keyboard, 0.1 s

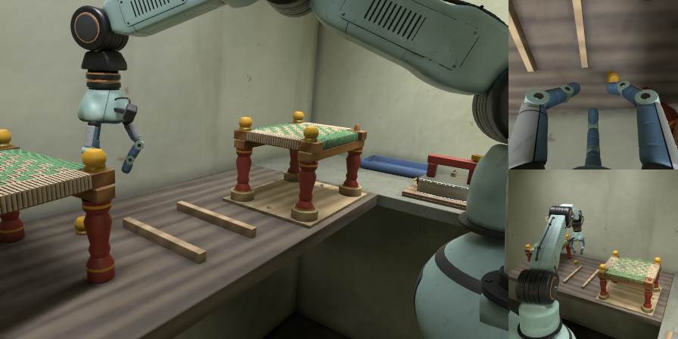R -274 197 721, 1 100 0, -95 1 -30, 46, tips 0 -31 147, 27 15 146, -27 15 146. Base. Camera 322, 1 25 97, 100 -5 0

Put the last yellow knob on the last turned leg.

> a8 f4 s7 q1 x1
